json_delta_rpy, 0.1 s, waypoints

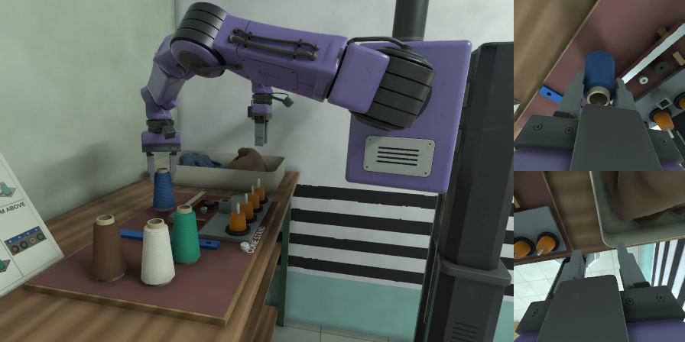R 455 -240 186, 0 0 -100, 18 -98 0, 50. L 606 84 116, 0 0 -100, -76 -65 0, 43. Base. Camera 62 762 341, 37 -90 -23, -92 -38 3

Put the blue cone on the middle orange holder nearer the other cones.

{"right": {"position": {"x": -1.3, "y": 0.9, "z": 0.4}, "rotation": {"roll": 0.2, "pitch": -0.1, "yaw": -0.4}}, "left": {"position": {"x": -63.1, "y": -4.5, "z": 50.0}, "rotation": {"roll": -0.3, "pitch": 0.0, "yaw": -0.3}, "grip": 0.39}}
